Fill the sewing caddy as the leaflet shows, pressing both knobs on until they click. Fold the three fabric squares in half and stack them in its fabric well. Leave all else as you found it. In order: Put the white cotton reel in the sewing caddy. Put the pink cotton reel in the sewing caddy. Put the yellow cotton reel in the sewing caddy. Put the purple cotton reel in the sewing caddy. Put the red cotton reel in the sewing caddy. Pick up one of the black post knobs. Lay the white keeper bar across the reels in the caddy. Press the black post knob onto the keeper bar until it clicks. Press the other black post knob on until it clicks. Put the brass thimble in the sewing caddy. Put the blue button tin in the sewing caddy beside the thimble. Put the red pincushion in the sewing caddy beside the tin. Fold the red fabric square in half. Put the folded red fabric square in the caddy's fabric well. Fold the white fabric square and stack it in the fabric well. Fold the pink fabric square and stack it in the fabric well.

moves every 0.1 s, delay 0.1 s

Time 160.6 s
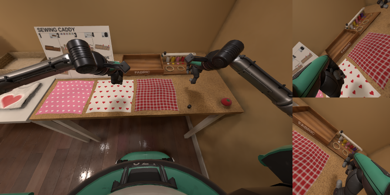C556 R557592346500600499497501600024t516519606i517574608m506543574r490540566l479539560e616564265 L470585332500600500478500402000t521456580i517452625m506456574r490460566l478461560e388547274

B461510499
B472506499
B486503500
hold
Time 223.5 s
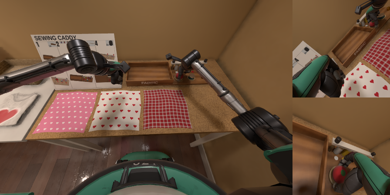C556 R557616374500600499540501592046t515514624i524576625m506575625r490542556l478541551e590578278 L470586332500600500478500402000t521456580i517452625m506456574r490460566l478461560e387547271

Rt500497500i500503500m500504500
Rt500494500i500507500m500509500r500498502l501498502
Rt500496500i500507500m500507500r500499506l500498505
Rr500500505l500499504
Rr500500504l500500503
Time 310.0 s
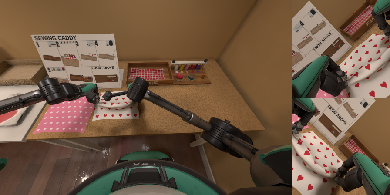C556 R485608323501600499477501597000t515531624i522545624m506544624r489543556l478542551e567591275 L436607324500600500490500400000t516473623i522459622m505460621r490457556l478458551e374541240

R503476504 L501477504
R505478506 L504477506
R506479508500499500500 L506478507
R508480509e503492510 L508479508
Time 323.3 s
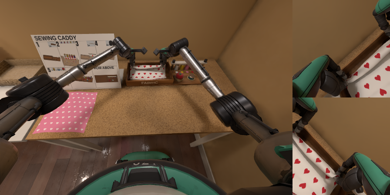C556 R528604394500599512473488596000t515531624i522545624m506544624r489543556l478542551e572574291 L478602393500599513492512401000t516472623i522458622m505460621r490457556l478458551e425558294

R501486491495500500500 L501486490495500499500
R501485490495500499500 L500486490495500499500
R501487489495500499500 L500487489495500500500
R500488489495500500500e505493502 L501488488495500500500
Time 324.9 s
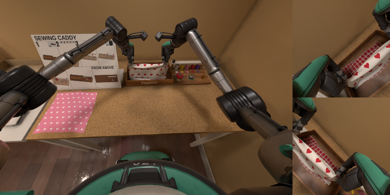C556 R528591379501600491474509596000t515531624i522545624m506544624r489543556l478542551e576570292 L479589378501600492492492401000t516472623i522458623m505460621r490457556l478458551e420552295

hold
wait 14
R500501498 L500501498
R500502496 L500502496499501500500
R501504495 L500504495
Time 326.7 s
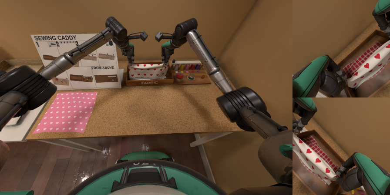C556 R528592379501600491474509596000t515531624i522545624m506544624r489543556l478542551e576570292 L479590378501600492492492401000t516472623i522458623m505460621r490457556l478458551e420552294

R501506495499499500500 L500505496
R500508498 L500507499
R500508501500500500500 L500508502
R500508504501500500500 L500508505501500500500
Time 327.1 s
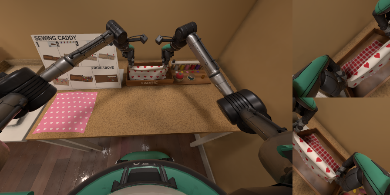C556 R529594378501600490473509596000t515531624i522545624m506544624r489543556l478542551e577571291 L479592377501600491491492401000t516472623i522458623m505460621r490457556l478458551e419553294

R500507506502500500500 L500507506
R499506507502500500500 L500506507502500500500
R499505508502500500500 L500505508502500500500
R500505508502500500500 L499505508502500500500
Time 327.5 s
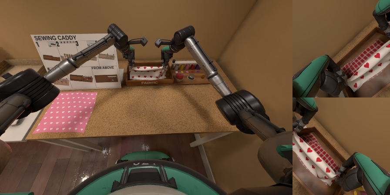C556 R528598381501600493473507596000t515531624i522545624m506544624r489543556l478542551e576572291 L479595380501600493491493401000t516472623i522458623m505460621r490457556l478458551e420554294

R500505509503500500500 L499505508502500500500
R500505508 L500506508502500500500
R500505508502500500500 L500506508503500500500
R500505508503500500500 L500506508503500500500
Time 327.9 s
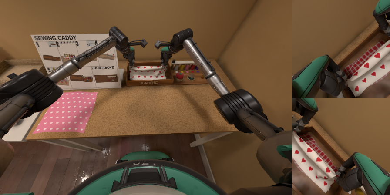C556 R528600384501600495473505596000t515531624i522545624m506544624r489543556l478542551e575572291 L478598384501600496491496400000t516472623i522458623m505460621r490457556l478458551e422555294

R499505508 L500506508503500500500
R499506507503500500500 L500506507
R500506507503500500500 L499506507503500500500
R500507507503500500500 L500506507503500500500
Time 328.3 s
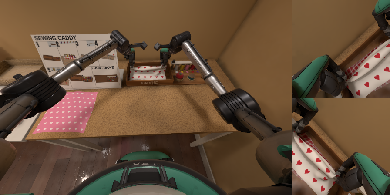C556 R528603388501600500473501596000t515531624i522545624m506544624r489543556l478542551e573572292 L478600387501600499491499400000t516472623i522458623m505460621r490457556l478458551e424556295

R500506508503500500500 L500506507503500500500
R500506508503500500500 L500506507503500500500
R499505507503500501500 L499506507503500500500
R499506507503500501500 L499506507503500500500
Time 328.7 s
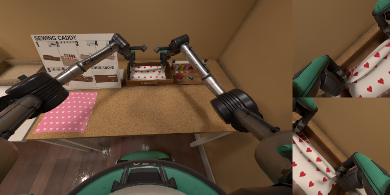C556 R528605392501600503473497596000t515531624i522545624m506544624r489543556l478542551e572572292 L478603391500600504491504400000t516472623i522458623m505460621r490457556l478458551e426557295

R500507507503500500500 L500507506503500500500
R500508506503500500500 L500508506503500500500
R500508505504500500500 L500508506503500500500
R500508505504500500500 L500508506504500500500
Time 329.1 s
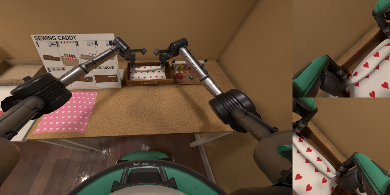C556 R528609395500600508473493596000t515531624i522545624m506544624r489543556l478542551e571572292 L478606394500600508491508401000t516472623i522458623m505460621r490457556l478458551e427558295

R500508505503500500500 L500508505504500500500e501501500
R500506504502500500500 L499506504
R500504503502500500500 L499503503502499500500
R500502502 L501502501
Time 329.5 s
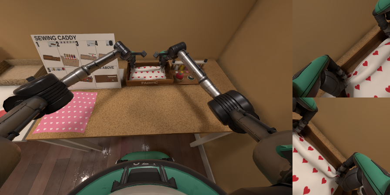C556 R528612397500599512473489596000t515531624i522545624m506544624r489543556l478542551e570573292 L478609396500599512492512401000t516472623i522458623m505460621r490457556l478458551e428559295

L501501500
hold
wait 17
R500499500t501518494i499495498m500497497r500500501l500500501 L500499500t501486496i499501499m500500499r500500501l500500501
R500498500t500509498i502505501m500507500r500499504l501499504 L500498500t500491499i501491502m501489503r501503503l500501503
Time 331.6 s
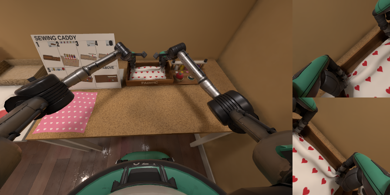C556 R528612397500599512473488595000t515531624i522545624m506544624r489543556l478542551e570574292 L478610396500599513492513401000t516472623i522458623m505460621r490457556l478458551e429559295

R500497499t500501500i502515502m500517501r501498508l500499505 L500497500t499497501i502482503m501481504r500502508l501501505
R500497499t499497501i501517502m500518502r500499505l501498506 L500497500t499499501i502480503m501481503r500502508l501502507
R500497500t499494501i500516500m500514501 L500497500i501484501m501486502r500500506
R500497500t500496501i500506500m500506501r500500502l501499503 L500497499i500492500r500500502l500501503
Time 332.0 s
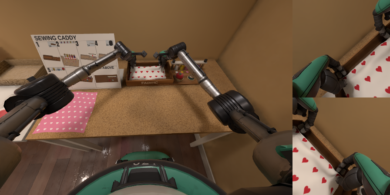C556 R528611397500599513473488595014t515532624i524561626m506561625r490541562l478540557e570573292 L478609397500599513492513401013t515469624i524441626m505441625r490460564l479460557e429559295

Rt500499500m500501500l500500502 L500497499r500500501
R500499499r500500502 Lr500500501l500500501
Rr500500502l500500501 L500499500
R501499500
Rr500499501
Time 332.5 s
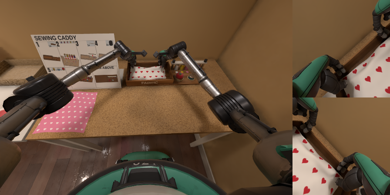C556 R528610397500599513473488595019t515530624i524564626m506564625r490541565l478539559e570573292 L478608396500599513492513401019t515470624i524436626m506437625r490460566l478461559e428559295

hold
hold
R500492500 L500492500
R501483499500501500500 L500483499
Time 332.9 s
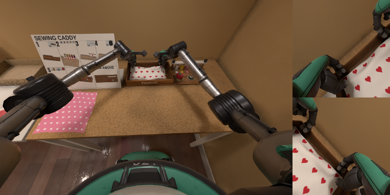C556 R528610397500599512473488595019t515530624i524564626m506564625r490540566l478539560e570573292 L478608396500599513492513401019t515470624i524436626m506437625r490460566l478461559e428559295

R501476492499501501500 L500476492499500500500
R501474484497501501500 L501474484497500500500
R502477476496500500500 L502476476496500500500
R501482470496500500500 L501482470496500500500
